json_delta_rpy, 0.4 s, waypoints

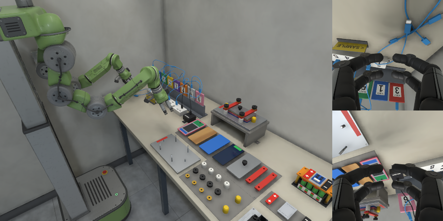R 514 -317 937, 33 -7 -94, 29 96 3, 14, tips 18 -15 131, 18 15 131, -18 15 130, -18 -15 130. L 528 171 913, 45 2 -89, -16 99 -6, 15, tips 18 16 131, 18 -15 131, -18 -15 131, -18 15 131. Base. Camera -10 -1135 1557, 45 71 -54, 83 -56 -5

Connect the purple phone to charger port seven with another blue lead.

{"right": {"position": {"x": -34.1, "y": -32.5, "z": -14.7}, "rotation": {"roll": 7.3, "pitch": 13.2, "yaw": -39.0}, "index": {"index_x": 0.0, "index_y": 0.1, "index_z": -0.1}, "middle": {"middle_x": 0.0, "middle_y": 0.3, "middle_z": 0.5}, "ring": {"ring_x": 0.0, "ring_y": -0.7, "ring_z": 0.1}}, "left": {"position": {"x": -15.2, "y": 27.6, "z": -9.0}, "rotation": {"roll": -11.4, "pitch": 13.5, "yaw": 39.4}, "index": {"index_x": 0.0, "index_y": -0.5, "index_z": -0.6}, "middle": {"middle_x": 0.0, "middle_y": 0.2, "middle_z": -0.1}, "ring": {"ring_x": 0.0, "ring_y": -0.2, "ring_z": -0.1}}, "base": {"forward": -0.1, "left": 0.0, "turn_left": 0.0}}
